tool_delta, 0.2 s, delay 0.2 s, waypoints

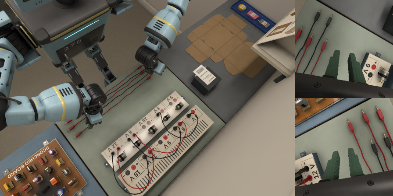R -214 813 193, -27 90 -33, -53 15 84, 19. L 106 774 474, 33 91 25, 81 -13 -57, 19. Base. Camera 923, 7 92 38, 100 -7 0

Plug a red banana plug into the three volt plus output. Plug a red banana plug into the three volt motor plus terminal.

R535520555498527478500 L476454560501528521500 B499500500
